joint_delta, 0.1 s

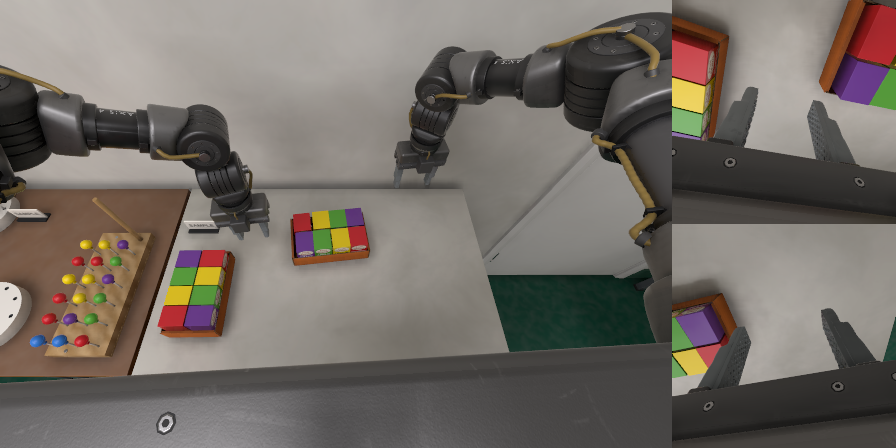R joints 91 19 -120 71 -62 10 -40, 609 -228 183, 0 0 -100, 6 -100 0, 70. L joints 87 24 -114 101 -64 -7 -10, 485 174 164, 0 -3 -100, 6 -100 3, 50. Torso joints 894. Base. Head -3 58. Camera 119 -3 775, 53 -3 -85, -6 -100 0

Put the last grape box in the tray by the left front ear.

R500499500499500500500500 L524533496530483512497500 B500500500 E500499
